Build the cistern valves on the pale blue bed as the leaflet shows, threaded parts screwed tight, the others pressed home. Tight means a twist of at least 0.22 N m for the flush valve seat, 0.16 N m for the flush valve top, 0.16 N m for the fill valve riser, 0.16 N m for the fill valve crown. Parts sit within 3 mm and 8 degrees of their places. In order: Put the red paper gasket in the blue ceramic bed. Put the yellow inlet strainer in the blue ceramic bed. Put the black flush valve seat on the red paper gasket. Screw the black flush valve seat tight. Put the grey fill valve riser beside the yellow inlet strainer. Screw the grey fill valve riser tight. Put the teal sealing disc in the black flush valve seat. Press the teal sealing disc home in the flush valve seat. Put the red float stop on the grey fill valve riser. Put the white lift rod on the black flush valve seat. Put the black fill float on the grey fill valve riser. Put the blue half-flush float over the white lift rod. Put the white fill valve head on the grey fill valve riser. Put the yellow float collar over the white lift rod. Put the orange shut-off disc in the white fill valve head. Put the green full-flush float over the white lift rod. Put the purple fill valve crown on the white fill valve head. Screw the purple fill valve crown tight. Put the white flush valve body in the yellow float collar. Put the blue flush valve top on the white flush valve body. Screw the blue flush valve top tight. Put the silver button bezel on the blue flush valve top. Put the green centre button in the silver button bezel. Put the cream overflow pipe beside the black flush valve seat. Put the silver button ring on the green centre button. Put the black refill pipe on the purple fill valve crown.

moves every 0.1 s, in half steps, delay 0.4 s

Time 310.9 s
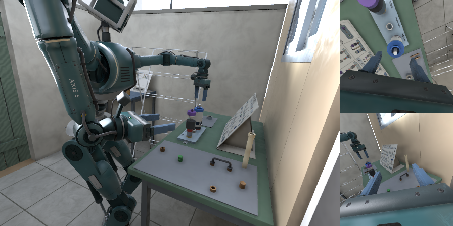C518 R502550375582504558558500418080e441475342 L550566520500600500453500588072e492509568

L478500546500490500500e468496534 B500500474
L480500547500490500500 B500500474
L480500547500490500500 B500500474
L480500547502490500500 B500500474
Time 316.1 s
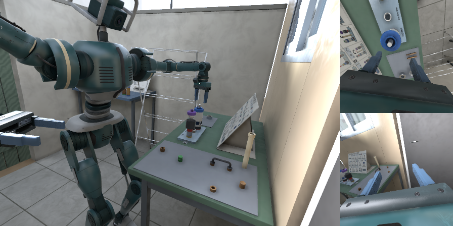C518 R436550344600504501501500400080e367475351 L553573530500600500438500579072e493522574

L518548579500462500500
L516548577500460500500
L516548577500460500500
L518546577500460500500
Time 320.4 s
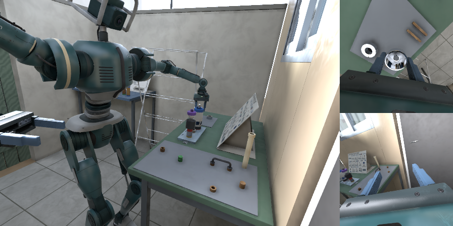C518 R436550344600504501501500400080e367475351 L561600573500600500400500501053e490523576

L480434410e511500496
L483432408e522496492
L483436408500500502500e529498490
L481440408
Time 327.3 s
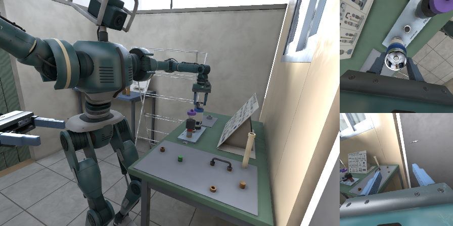C518 R436550344600504501501500400080e367475351 L551575519500600500400500502053e497521572

L500502502
L500508500
L500514500
L500516500
L500516500
hold
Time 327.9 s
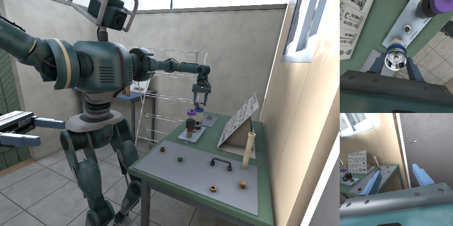C518 R436550344600504501501500400080e367475351 L551576519500600500400500502053e497521572

hold
hold
L500508500
L500502500
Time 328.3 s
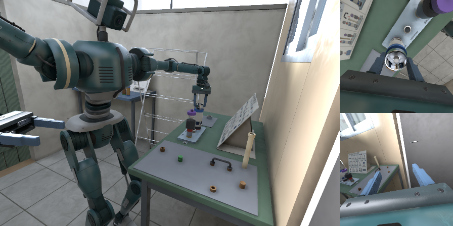C518 R436550344600504501501500400080e367475351 L551577519501600500400501502053e497520572

L500498500
L500496500
hold
hold
L500498500500500500513
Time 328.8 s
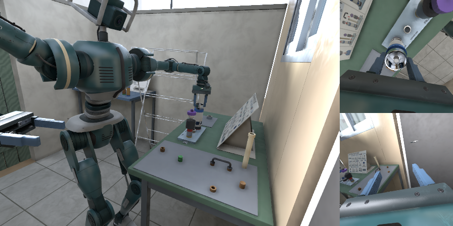C518 R436550344600504501501500400080e367475351 L551577519500600500400500502053e498520572

L500500500
hold
hold
hold
hold
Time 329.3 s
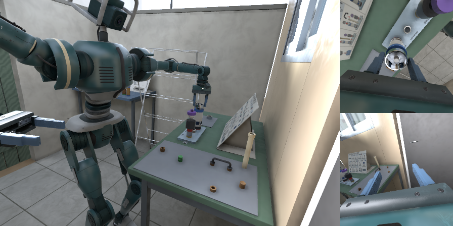C518 R436550344600504501501500400080e367475351 L551577519500600500400500502063e497520572

hold
L500474498
L496452489
L486450458
L475466423500500500476
L470484402
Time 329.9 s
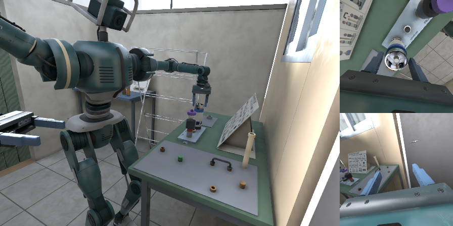C518 R436550344600504501501500400080e367475351 L551577519500600500400500502066e497520572

L469496397
L467500397500500502500
L467502395
L467510397
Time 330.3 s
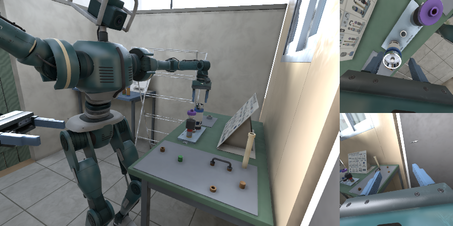C518 R436550344600504501501500400080e367475351 L548568511500600500400500501064e502519570

L468520399e562486427
L471536404e560490421
L472548408e553498421
L472558410500500502500e549504414
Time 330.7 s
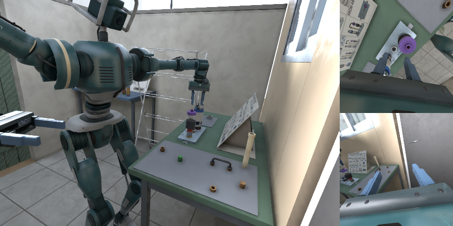C518 R436550344600504501501500400080e367475351 L542568489500600500400500501042e515516559

L473560413e544510409
L473560413
L471560412
L471560412
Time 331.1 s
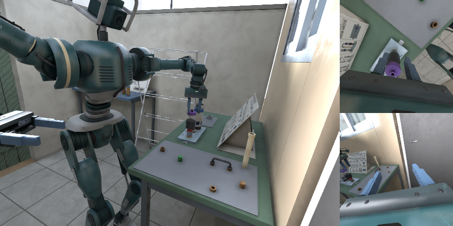C518 R436550344600504501501500400080e367475351 L536574469500600500400500501042e528515543

L474558411498500502500
L475558413
L475558415
L478550428
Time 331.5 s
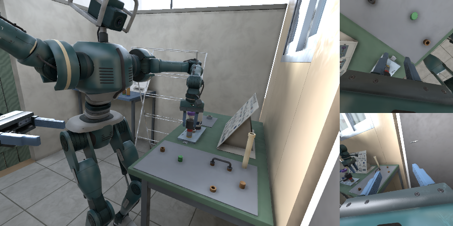C518 R436550344600504501501500400080e368475352 L530587450500600501400500502042e537518523

L483536445
L492518472
L498506491
hold
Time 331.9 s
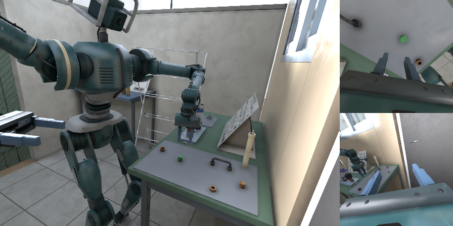C518 R436550344600504501501500400080e368475352 L525600432500600500400500502042e539525503

hold
L500500500
L500502500
L498512500
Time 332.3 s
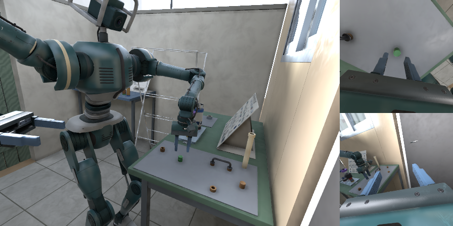C518 R436550344600504501501500400080e368475352 L522605424500600500400500502042e538529495

L496522499
L496532499e496510489
L496534497
L498528498
L500520500500500500460
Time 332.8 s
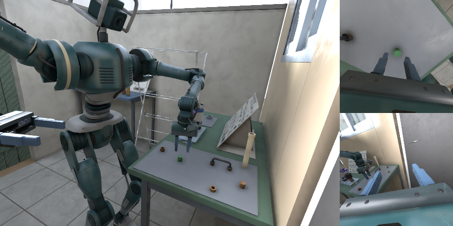C518 R436550344600504501501500400080e368475352 L522605424500600500400500502042e538529495

L500512500500500500460
L500508500500500500465
hold
hold
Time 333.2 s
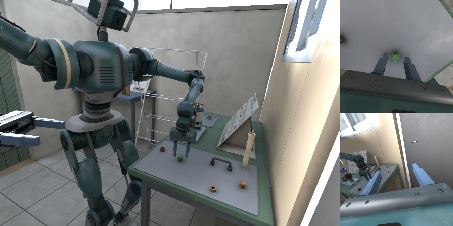C518 R436550344600504501501500400080e367475351 L522612424500600500400500502042e537532493

hold
hold
hold
L503480507
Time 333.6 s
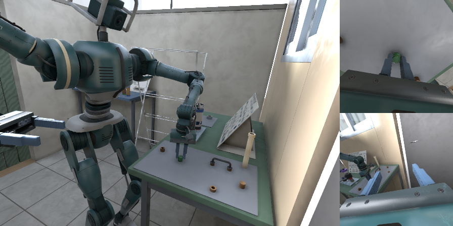C518 R436550344600504501501500400080e367475351 L521614424500600500400500502020e537533493

L505458517
L512438541
L521432566
L526430581
L527430585e496456595
L527432585e490456596
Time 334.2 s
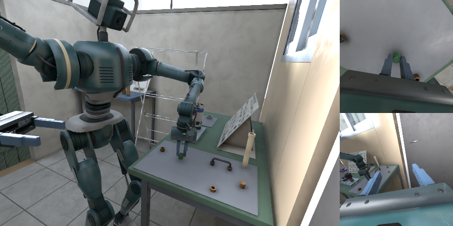C518 R436550344600504501501500400080e367475351 L522609426500600500400500502020e538530495

L527432585
L525434587
L527432587502500498500
L527432585
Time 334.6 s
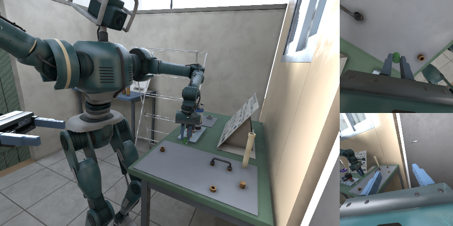C518 R436550344600504501501500400080e367475351 L527595441500600499400500502020e538522513

L527432585
L529436588
L530444592500502500500
L530464598
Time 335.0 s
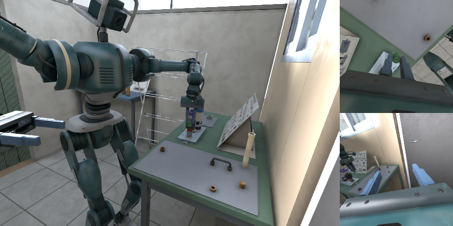C518 R436550344600504501501500400080e368475352 L532581459500600499400500501020e533516534

L533482603
L535496605
L535500605
L535502607502500498500
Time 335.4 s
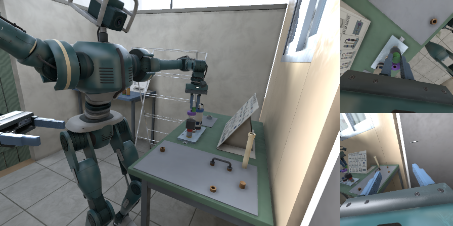C518 R436550344600504501501500400080e368475352 L538567477500600499400500502020e523515551

L533500605
L529502588
L521504566
L513506535
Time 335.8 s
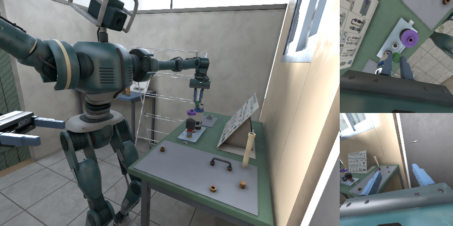C518 R436550344600504501501500400080e368475352 L544565499499600499400499502020e509518565

L506506511
hold
hold
L498500500
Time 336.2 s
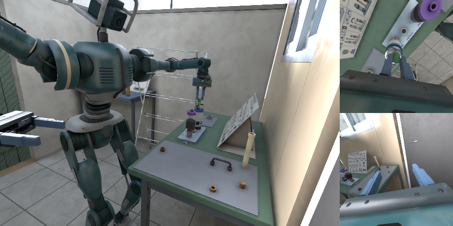C518 R436550344600504501501500400080e368475352 L550566518500600500400500502020e499520572

hold
L500502500
L500508500
L500512498
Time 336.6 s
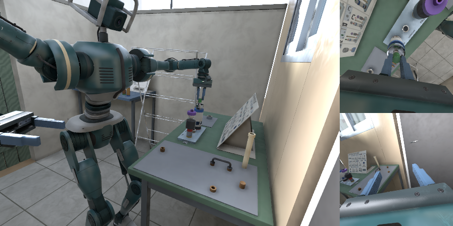C518 R436550344600504501501500400080e368475352 L551566519500600500400500502020e498520572

L500514500
L500514500
L500512500
L500508500
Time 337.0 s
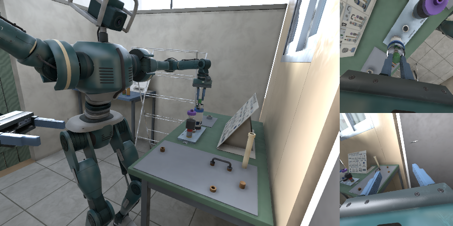C518 R436550344600504501501500400080e368475352 L550567519500600500400500502020e498520572

L500506500
hold
hold
hold
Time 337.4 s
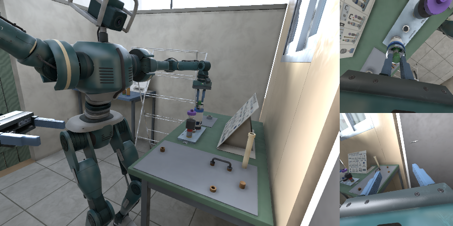C518 R436550344600504501501500400080e368475352 L550570519500600500400500502020e498520572

L500502500
L500506500
L500510500
L500514500
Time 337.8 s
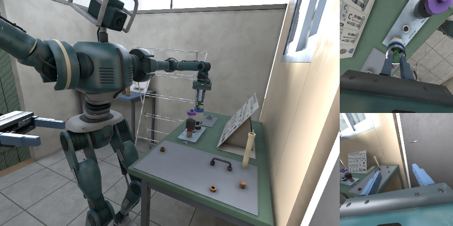C518 R436550344600504501501500400080e368475352 L550571519500600500400500502020e497520572

L500516500
L500516500
hold
hold
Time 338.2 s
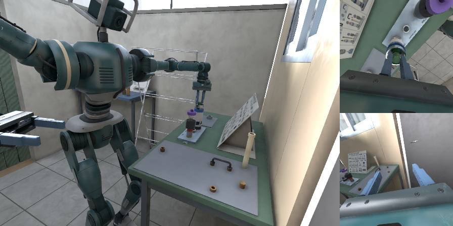C518 R436550344600504501501500400080e368475352 L550572519500600500400500502020e497520572

L500516502
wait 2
L497508504
L497502504
L500496502
L500494502
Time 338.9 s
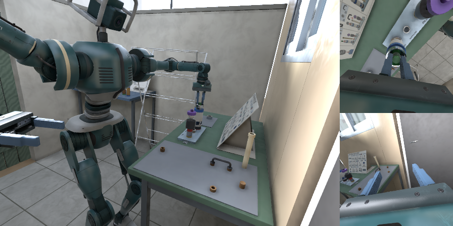C518 R436550343600504501501500400080e368475352 L551573519501600500400501502020e498520572

L500494500
hold
L500504500
L500508500
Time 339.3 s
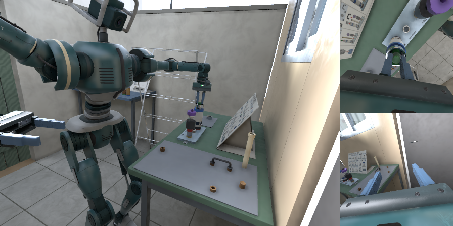C518 R436550344600504501501500400080e368475352 L550572519500600500400500502020e497520572

hold
hold
hold
L500498502500498500514
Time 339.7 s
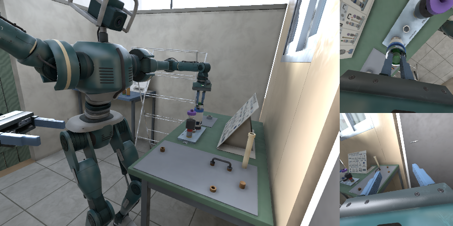C518 R436550344600504501501500400080e368475352 L550573519500600500400500502020e497520572

hold
L500498500
hold
hold
hold
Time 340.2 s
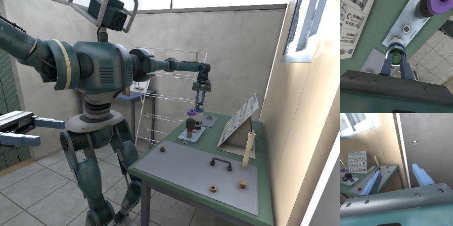C518 R436550344600504501501500400080e368475352 L550573519500600500400500502025e497520572

L504476489498498500500
L510456473498492500514
L525462440496480501500
L537482410494468501500
L543496393492464500500e578482441
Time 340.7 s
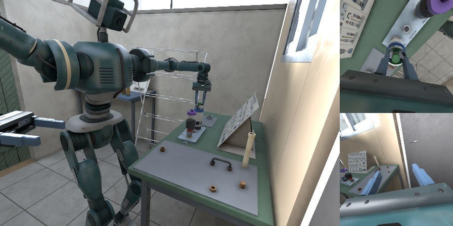C518 R436550344600504501501500400080e368475352 L550572519500600500400500501034e497520572

Re496500497 L543500391492462498500e574478438
L543502391492462498500e569480433
L545500391490462498500e565480426
L545502391490462498500
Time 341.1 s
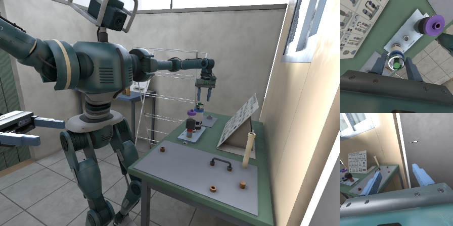C518 R436550344600504501501500400080e368475352 L555566508500600497401500488048e507518566

L547500391493462496500
L547500391493462494500
L547500391493462494500
L547502393493462494500
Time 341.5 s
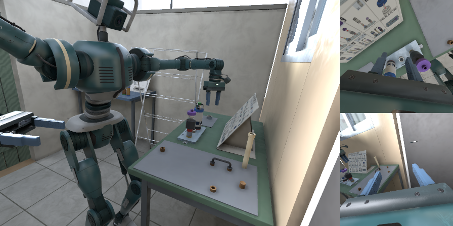C518 R436550344600504501501500400080e367475351 L565566485503600492408500462048e522514552

L547502393493462494500e531490402
L549502392493462494500
L549502394493462492500
L549508394495462493500
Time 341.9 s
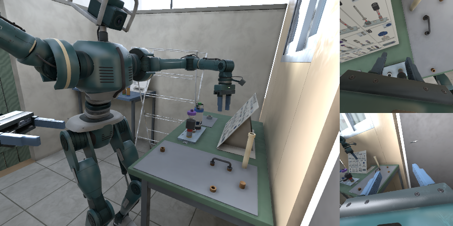C518 R436550344600504501501500400080e367475351 L575566462509599489422500438048e533512534

L546510397495462493500
L541512411495468493500
L533510429497474493500
L520506461
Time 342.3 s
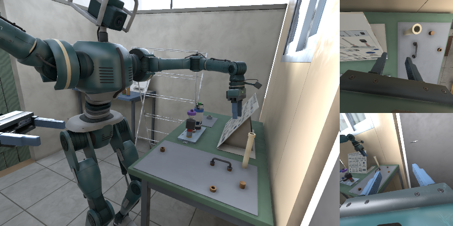C518 R436550344600504501501500400080e367475352 L585566440516598488442500419048e538511511

hold
hold
hold
L502500500
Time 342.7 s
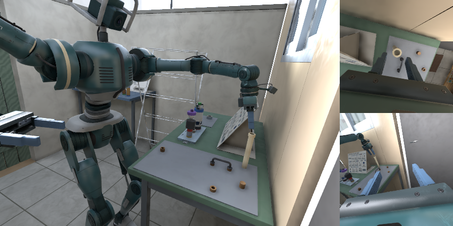C518 R436550344600504501500500400080e367475352 L593568421523597490462500407048e537513488

hold
L501508504
L503524513
L505542515500498500500e504512511
